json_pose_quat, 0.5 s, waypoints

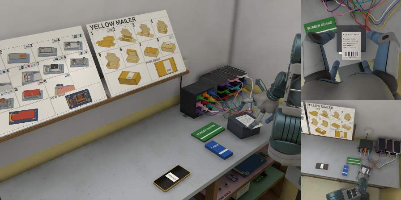R -52 -375 130, -14 -50 -86, -53 77 -36, 122, tips 0 -71 158, 71 0 157, 0 71 158, -71 0 158. Base. Camera 1098 218 854, -57 -67 -47, -76 66 -1
{"arm": {"position": [-0.052, -0.375, 0.130], "rotation": [0.135, 0.249, -0.930, 0.232], "gripper": 0.122, "thumb": [0.000, -0.071, 0.158], "index": [0.071, 0.000, 0.157], "middle": [0.000, 0.071, 0.158], "ring": [-0.071, 0.000, 0.158]}, "base": [0.000, 0.000, 0.000]}

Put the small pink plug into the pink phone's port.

{"arm": {"position": [-0.054, -0.381, 0.083], "rotation": [0.140, 0.246, -0.929, 0.239]}}
